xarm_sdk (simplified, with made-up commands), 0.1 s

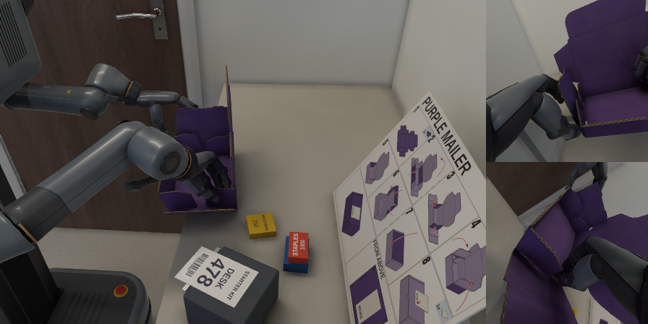R 518 -27 818, 45 1 -89, -1 100 1, 0, tips 15 39 122, 24 53 125, 6 52 124, -13 52 120. L 407 184 848, 47 -21 -86, -84 -40 -36, 60, tips 17 -9 124, 27 -85 125, 6 -85 124, -16 -86 121. Base. Camera 647 -687 1394, -8 80 -59, 100 8 -2
right.set_servo_cartesian([518.2, -27.3, 818.4, 179.6, 27.0, -179.9])
right.set_gripper_position(0)
right.move_thumb(15.2, 38.8, 122.5)
right.move_index(24.0, 52.6, 124.8)
right.move_middle(5.6, 52.4, 123.9)
right.move_ring(-13.0, 51.6, 120.2)
left.set_servo_cartesian([406.9, 183.8, 848.4, -157.4, -21.5, -73.3])
left.set_gripper_position(527)
left.move_thumb(17.0, -8.7, 123.5)
left.move_index(27.0, -84.9, 124.6)
left.move_middle(5.6, -84.5, 124.2)
left.move_ring(-16.0, -85.6, 121.3)
base.move(0.0, 0.0, 0.0)

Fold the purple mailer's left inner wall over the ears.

right.set_servo_cartesian([515.9, -28.1, 808.2, 179.9, 26.2, -179.6])
right.move_thumb(19.9, 61.1, 112.7)
right.move_index(23.0, 37.2, 117.8)
right.move_middle(5.6, 47.4, 121.5)
right.move_ring(-13.2, 49.7, 119.1)
left.set_servo_cartesian([407.9, 183.3, 847.6, -157.5, -21.5, -73.4])
left.set_gripper_position(530)
left.move_thumb(17.1, -8.5, 123.5)
left.move_index(27.0, -84.1, 124.6)
left.move_middle(5.6, -84.2, 124.2)
left.move_ring(-16.3, -85.4, 121.3)
